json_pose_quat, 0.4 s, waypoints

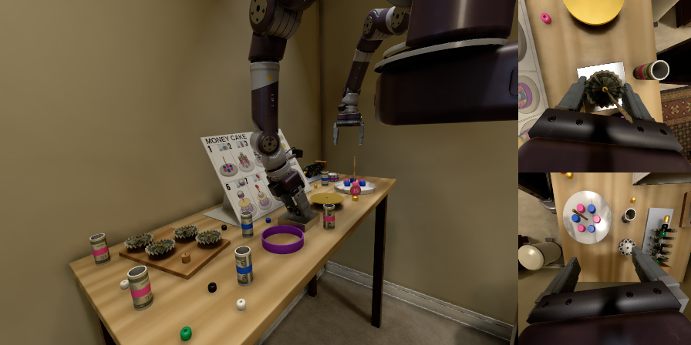R 405 -463 987, -3 24 -97, 99 16 1, 94. L 367 27 848, -14 -41 -90, -95 32 1, 64. Base. Camera 26 567 1097, 65 -73 -21, -76 -65 -7
{"right": {"position": [0.405, -0.463, 0.987], "rotation": [0.091, -0.643, -0.757, -0.081], "gripper": 0.094}, "left": {"position": [0.367, 0.027, 0.848], "rotation": [0.183, 0.570, -0.791, 0.127], "gripper": 0.064}, "base": [0.000, 0.000, 0.000]}

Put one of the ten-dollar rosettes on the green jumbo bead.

{"left": {"position": [0.367, 0.028, 0.849], "rotation": [0.186, 0.569, -0.790, 0.130], "gripper": 0.076}}
